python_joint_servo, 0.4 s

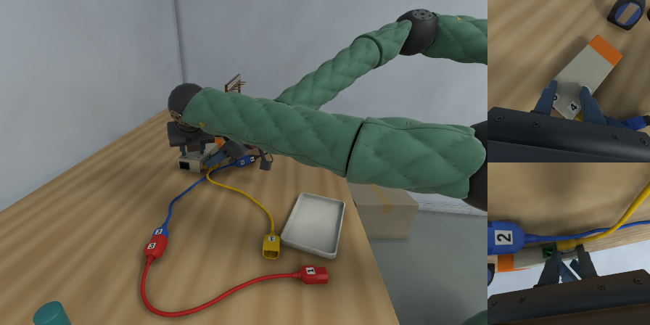R joints 101 6 -123 65 56 -45 -94, 1104 66 36, 79 1 -61, 0 100 1, 27. L joints 83 9 -69 29 96 -64 -47, 1168 54 53, 32 -54 -78, -86 -51 0, 39. Torso joints 516. Camera 837 643 351, 26 -85 -46, -96 -29 -1
right.servo_j([1.764, 0.111, -2.147, 1.130, 0.971, -0.779, -1.636])
right.gripper.move(0.027)
left.servo_j([1.443, 0.152, -1.198, 0.506, 1.672, -1.118, -0.813])
left.gripper.move(0.039)
torso.move(0.516)

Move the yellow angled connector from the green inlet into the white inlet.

right.servo_j([1.748, 0.096, -2.141, 1.074, 0.991, -0.761, -1.675])
right.gripper.move(0.000)
left.servo_j([1.437, 0.136, -1.204, 0.475, 1.666, -1.114, -0.822])
torso.move(0.515)
